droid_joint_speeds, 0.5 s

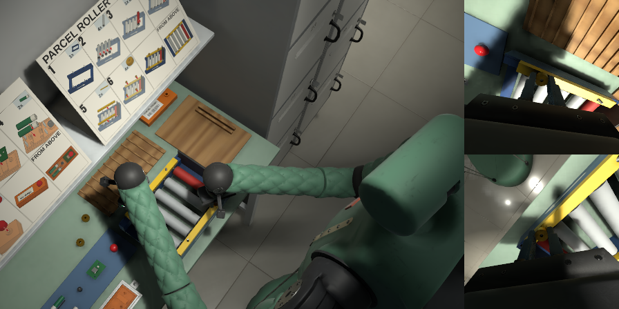R joints 9 12 -44 114 15 -112 77, 505 27 81, 0 -1 -100, 46 89 0, 23. L joints 14 15 -19 102 19 -109 40, 689 198 83, 1 0 -100, 30 -95 0, 23. Torso joints 934. Base. Camera 129 505 1742, 25 -35 -90, -75 -66 5

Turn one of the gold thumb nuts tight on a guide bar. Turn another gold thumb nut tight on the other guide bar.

[-0.23, -0.29, 0.30, 0.00, -0.39, -0.05, 0.94, 0.70, 0.14, 0.27, -0.32, 0.00, 0.33, 0.14, -1.07, 0.70, -0.001, 0.000, 0.000, 0.000]
